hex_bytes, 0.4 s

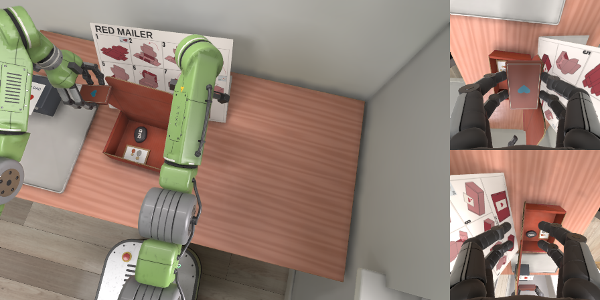R -97 748 347, -20 98 4, -18 0 -98, 45, tips 18 -30 147, 18 30 147, -18 30 146, -18 -30 146. L -369 749 397, 20 98 -4, 18 0 98, 52, tips 19 32 146, 18 -36 146, -18 -35 146, -18 33 146. Base. Camera 981, 1 96 29, 100 -1 0

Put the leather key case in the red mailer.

7FF7FC803800800800A5F8008008008008008008008008008008008007D16C68337F681A761B46800800800800800800800800800800800800800800800
